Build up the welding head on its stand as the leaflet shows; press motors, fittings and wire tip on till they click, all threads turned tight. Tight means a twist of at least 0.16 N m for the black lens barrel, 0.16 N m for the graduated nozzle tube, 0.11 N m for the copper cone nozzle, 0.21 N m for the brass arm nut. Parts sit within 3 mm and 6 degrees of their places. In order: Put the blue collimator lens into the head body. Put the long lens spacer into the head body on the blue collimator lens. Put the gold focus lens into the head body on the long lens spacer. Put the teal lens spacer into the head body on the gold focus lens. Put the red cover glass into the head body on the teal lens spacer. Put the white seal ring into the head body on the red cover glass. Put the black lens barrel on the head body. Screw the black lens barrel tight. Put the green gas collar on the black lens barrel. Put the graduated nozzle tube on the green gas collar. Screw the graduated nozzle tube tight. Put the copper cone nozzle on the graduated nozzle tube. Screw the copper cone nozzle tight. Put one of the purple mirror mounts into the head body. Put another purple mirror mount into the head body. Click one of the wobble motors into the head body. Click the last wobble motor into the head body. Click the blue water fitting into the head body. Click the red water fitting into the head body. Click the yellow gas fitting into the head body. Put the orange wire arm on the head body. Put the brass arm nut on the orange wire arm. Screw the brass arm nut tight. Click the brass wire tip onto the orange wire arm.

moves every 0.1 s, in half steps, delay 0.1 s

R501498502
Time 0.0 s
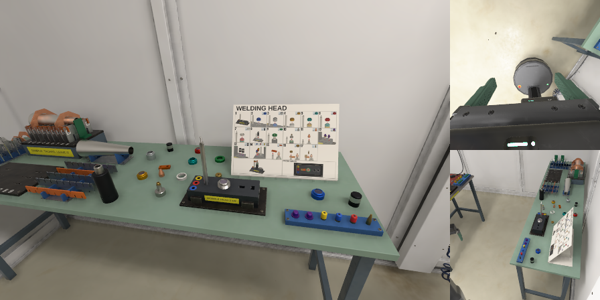C527 R626537255500600500474500597110e708453288

B501501499
R503500501 B503502497
R502500499 B506504495
B510506492
B514508489
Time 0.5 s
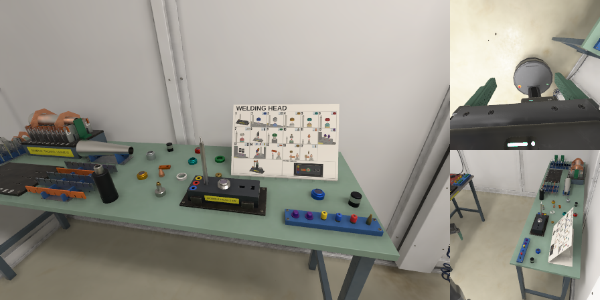C527 R624536255500600500475500597110e707453287

B517510486
B519511484
B522513481
B526515479
B529517476
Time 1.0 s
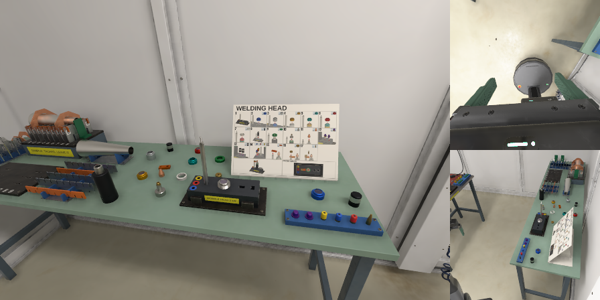C527 R612536254500600500481500598110e698453281

B532519474
B535520471
R500500500 B538521469
B540523467
B542525465
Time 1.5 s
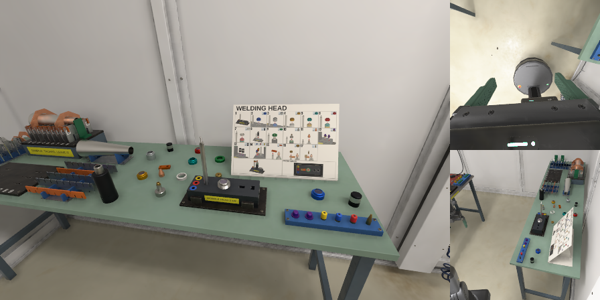C527 R591537253500600500492500600110e681453272

B545526463
B548527461
B550528459
B552529457
B554530456
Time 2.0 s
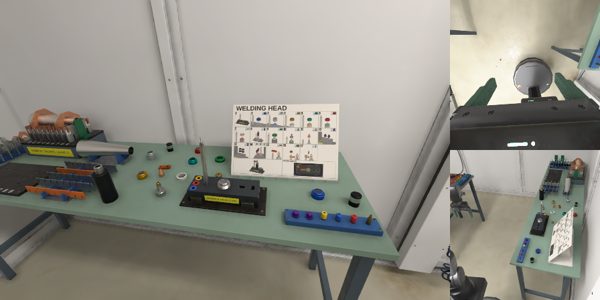C527 R563537256500600500507500600110e655453261

B556531454
B558532453
B559533452
B560533450
B562534449
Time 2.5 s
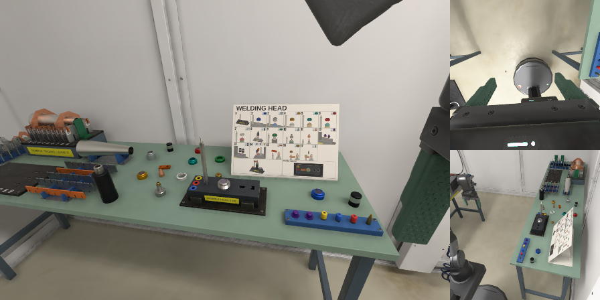C527 R530537265500600500525500597110e621453254

B563535449
B564535448
B564535448
B565535447
B565536447
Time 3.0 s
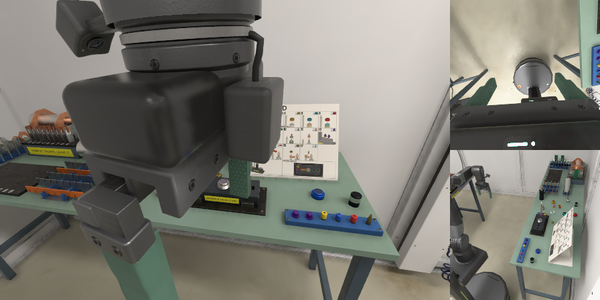C527 R496537283500600500544500590110e584453253

B565536446
B565536446
B566536447
B565536447
B564535447
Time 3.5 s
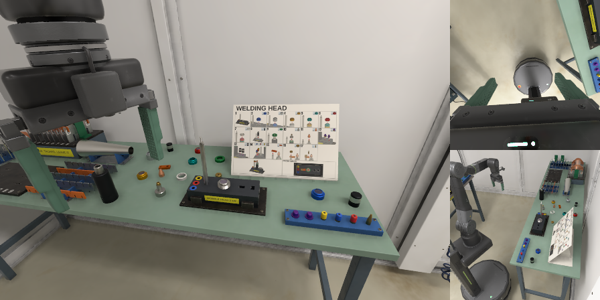C527 R465537307500600500562500579110e545453260

B564535448
B563535449
B562534450
B561533451
B559533451
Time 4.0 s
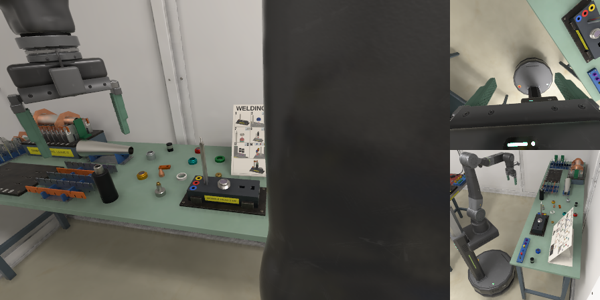C527 R441537336500600500576500565110e509453274

B558532452
B556531454
B554530456
B552529457
B550528459
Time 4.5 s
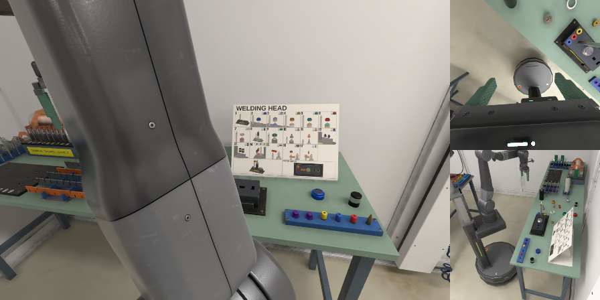C527 R424537366500600500586500550110e480453293

B548527461
B546526462
B543525464
B540524467
B538522469
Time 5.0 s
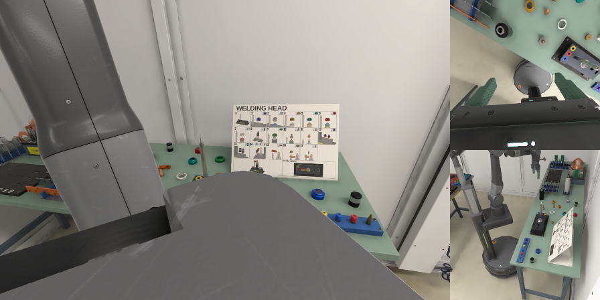C527 R415537392500600500593500537110e459453312

B536520471
B532518473
B529517476
B526516478
B523514481
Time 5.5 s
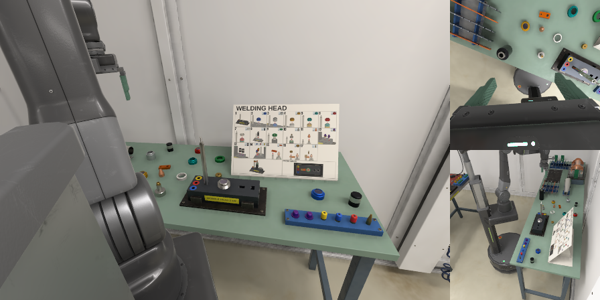C527 R411537411500600500596500527110e446453328

B520512483
B517510486
B514508489
B510506491
B507504494
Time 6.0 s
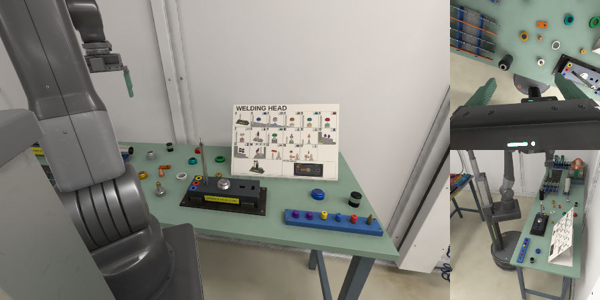C527 R409537422500600500598500522110e439453337

B504502497
hold
hold
hold
hold
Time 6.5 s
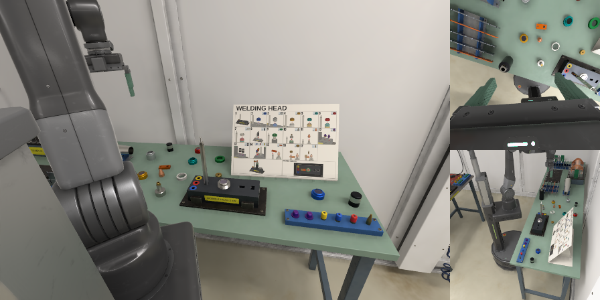C527 R409537424500600500598500521110e438453339

E501500
E514500
E536500
E552500
E549500
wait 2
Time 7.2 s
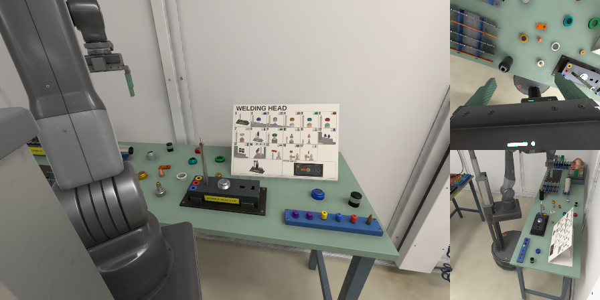C527 R409537424500600500598500521110e438453339

hold
hold
hold
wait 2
R507484497500498500460
R519472494500496500460
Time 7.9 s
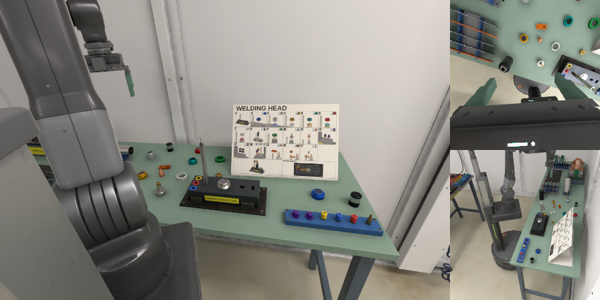C527 R409536424500600500598500521110e438453339

R551476488500490500460
R580490483500484500500
R597506477500480500500
R603520476500480500465
R604530478500480498500
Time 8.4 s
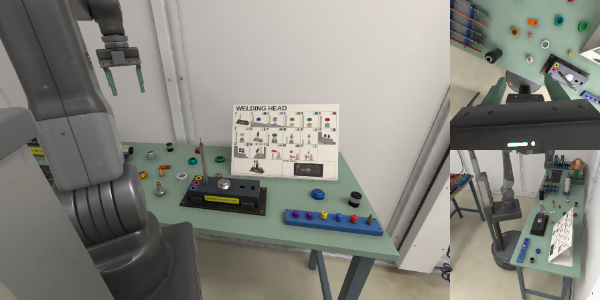C527 R428534419499600500594501534061e444451332

R604534478500478498500
R602538479500478498500
R602540479502480498500
R600540479502480498500
R600540479500480498500
